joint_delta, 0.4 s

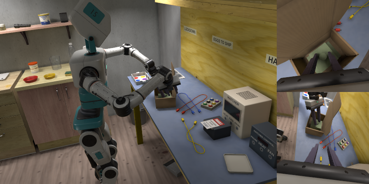R joints 66 55 -52 96 -83 72 -53, 551 -192 201, 29 58 -76, 96 -14 26, 40. L joints 87 34 -101 98 -108 55 33, 552 76 63, 35 -26 -90, -60 -80 0, 46. Torso joints 393. Base. Camera 243 -1508 859, 6 90 -43, 99 -11 -9

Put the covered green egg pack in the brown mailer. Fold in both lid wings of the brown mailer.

R513465490479485503507500 L510507507509510506486500 B500500500
